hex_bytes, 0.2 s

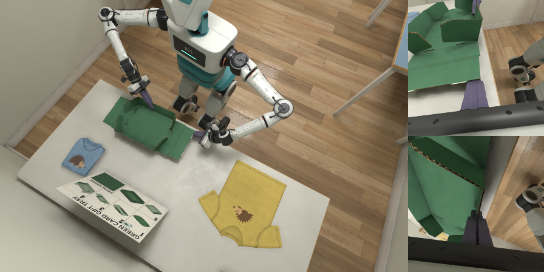R -277 1139 630, 40 77 -50, 47 30 83, 2. L -40 1174 474, -67 65 35, 47 0 89, 0. Base. Camera 1196, 2 93 36, 100 -3 0

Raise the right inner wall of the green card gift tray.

81A8168447D98587FDFFF800800800800800800FFF800800800
